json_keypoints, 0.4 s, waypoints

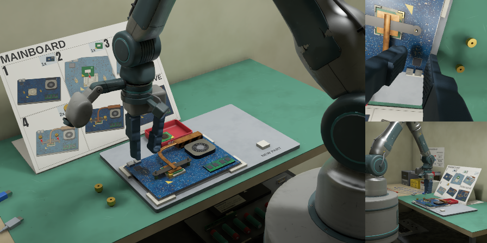R 423 311 85, -2 9 -100, -25 96 9, 28. Camera -555 439 710, 85 -20 -49, -26 -96 -5
{"arm": {"points": [424.5, 300.5, 204.7, 428.8, 288.1, 83.1, 416.7, 334.1, 87.3]}}

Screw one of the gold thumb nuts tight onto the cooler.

{"arm": {"points": [379.1, 370.8, 199.3, 389.4, 366.0, 77.2, 343.9, 387.8, 83.1]}}
